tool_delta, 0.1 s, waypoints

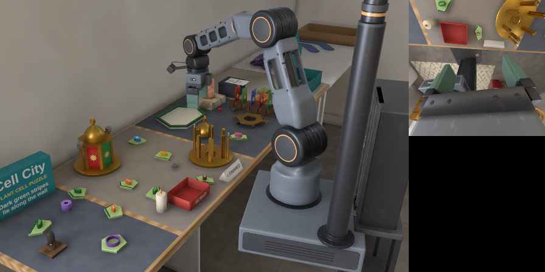R -22 563 1405, 0 100 0, 27 0 96, 94. Base. Camera 1693, 0 45 89, 100 0 0

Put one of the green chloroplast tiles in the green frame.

R500500498 B525501530
